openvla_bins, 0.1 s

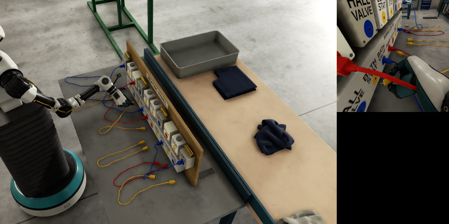R -246 -56 2030, 57 38 73, 37 68 -63, 1, tips 12 35 123, 23 57 125, 7 45 63, -10 43 56, -22 42 51. Base. Camera 1506, 4 -69 -72

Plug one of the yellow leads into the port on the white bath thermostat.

128 128 128 128 128 128 0 128 128 128 128 128 128 128 128 128 128 128 128 128 128 128 128 128 128
